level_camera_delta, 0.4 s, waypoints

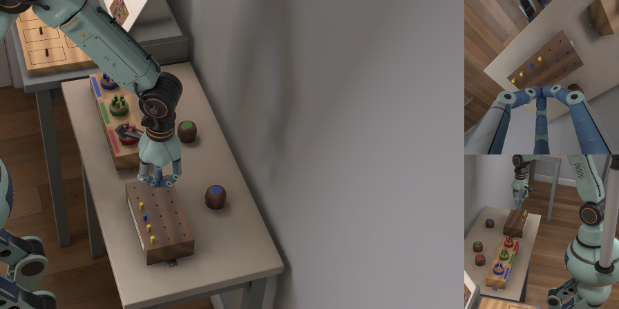R -68 1252 1097, -1 100 0, 77 1 64, 4, tips 0 -10 146, 9 5 146, -8 5 146. Base. Camera 1427, 5 72 69, 100 -7 0

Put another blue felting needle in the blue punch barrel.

R450499640500477500496t500508496i490494493m511495493 B500500500
